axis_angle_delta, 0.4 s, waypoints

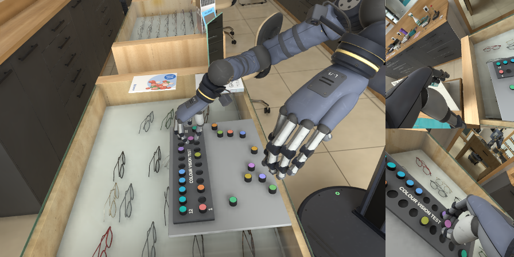R 614 -291 865, 1 0 -100, 97 -25 1, 15, tips 15 32 125, 24 61 126, 6 61 126, -10 41 61, -22 40 56. L 600 112 1116, 0 0 -100, -100 0 0, 96, tips 15 12 123, 21 -106 124, 4 -106 125, -13 -107 122, -28 -104 102. Base. Camera 886 356 1435, -32 -73 -61, -88 46 -9

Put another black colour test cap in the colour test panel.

right position: 0.7 -6.1 -1.3; rotation: -0.10 0.00 -0.99 3.7; gripper: 0.0; thumb: 0.0 0.4 -0.1; index: 0.0 -0.3 -0.1; middle: 0.0 -0.2 -0.1; ring: 0.0 0.0 0.1; little: 0.1 0.0 0.0
left position: 0.0 0.0 0.0
base: 0.0 0.0 0.0
